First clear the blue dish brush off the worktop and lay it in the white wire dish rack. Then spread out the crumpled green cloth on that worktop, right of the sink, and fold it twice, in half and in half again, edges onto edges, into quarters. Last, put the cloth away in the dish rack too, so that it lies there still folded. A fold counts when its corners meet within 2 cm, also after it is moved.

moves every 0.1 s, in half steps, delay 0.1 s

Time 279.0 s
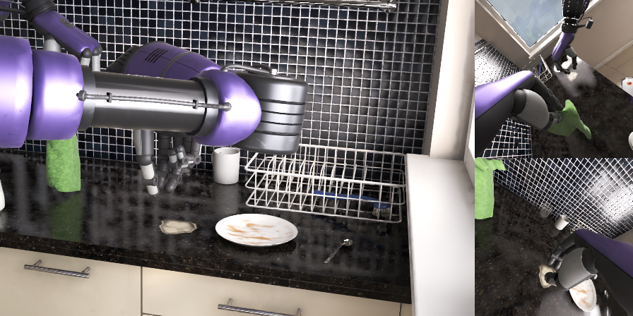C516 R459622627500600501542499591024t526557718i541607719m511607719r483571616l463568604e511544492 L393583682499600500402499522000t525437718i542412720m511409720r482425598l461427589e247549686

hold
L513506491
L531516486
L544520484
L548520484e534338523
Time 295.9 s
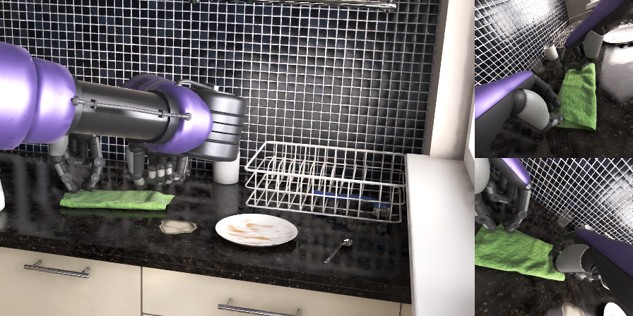C516 R447645663499600501531499595000t558637665i550692712m510570612r483566603l461566596e488556518 L396642685514598486421502439018t527440718i541396719m511396718r482429614l462431603e233556675

hold
hold
R499500498i500500501
hold
hold
hold
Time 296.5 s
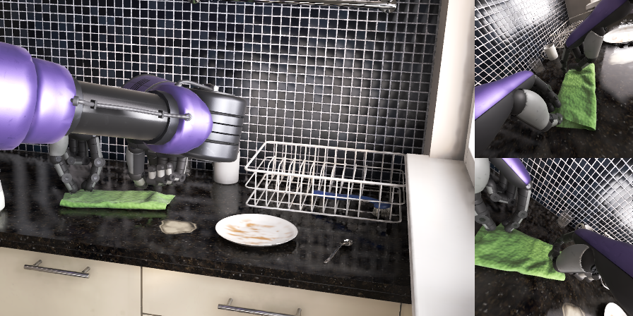C516 R447645663499600502531499595000t558637665i550693713m510570612r483566603l461566596e488556518 L396642685514598486421502439018t527440718i541396719m511396718r482429614l462431603e233556675

L497500499495500503500
L497498499489500508500
L496498502484500513500
Ri500499500 L495498503482500514500
L491498500488500511500
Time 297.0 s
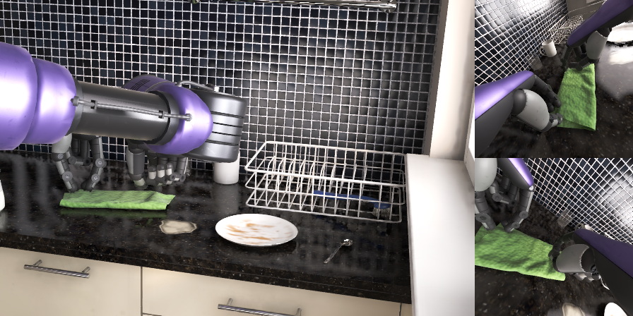C516 R447645663499600502531498595000t558637665i551692713m510570612r483566603l461566596e488556518 L395642685506597476421490440018t527440718i541396719m511396718r482429614l462431603e239548681

Ri499499499 L487498498492500506500
L484498495495498503500t500506500i501494500m500494501r500500502l501501502
L481500494m500492501
L480502492497500499500m500492501
L479502491
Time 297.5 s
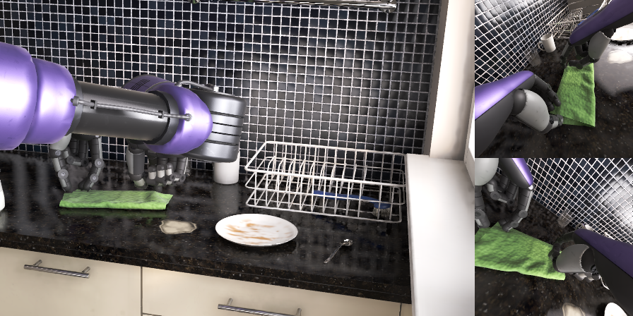C516 R447645663499600501531499595000t558637665i550692712m510570612r483566603l461566596e488556518 L392641685504596472421486440030t526446718i542390719m511390718r482430616l463432605e238551680

Ri500500501 L479502491
L481502490496500502500
L481502490
L483502489m500500501
L488502490m500500502
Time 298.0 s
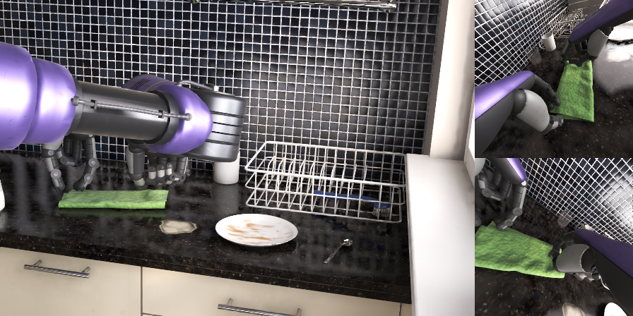C516 R447645663499600502531499595000t558637665i550692712m510570612r483566603l461566596e488556518 L388641683504596472422486440031t526446718i542390719m511388719r482429616l463432605e233557675

hold
Ri500499500 Lm500500501
Lm500500501
L495504494
L491504491
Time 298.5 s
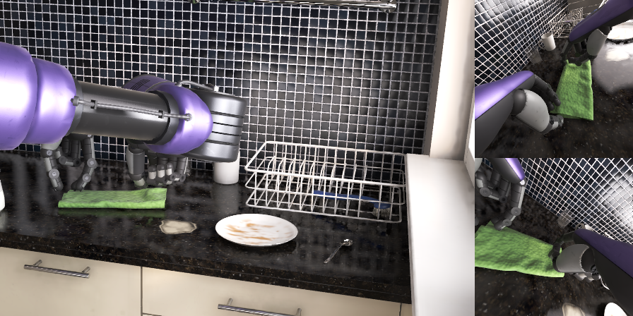C516 R447645663499600502531499595000t558637665i550692712m510570612r483566603l461566596e488556518 L388641683504596471421485440030t526446718i542390719m511390720r482429616l463432605e233557675

Ri501500501 L488504486
L484504483
L484502482
Ri500499500 L485502481
L488502481m500499500
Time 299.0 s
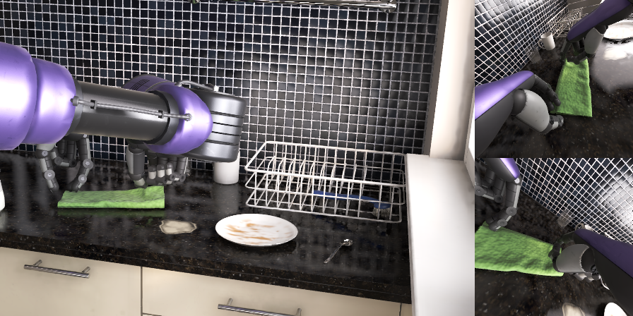C516 R447645663499600502531499595000t558637665i551693713m510570612r483566603l461566596e488556518 L385641680504596472422486440030t526446718i542390719m511390720r482429616l463432605e230561671

Ri499499500
Ri499499500
hold
L495502496
R498496496 L495500496
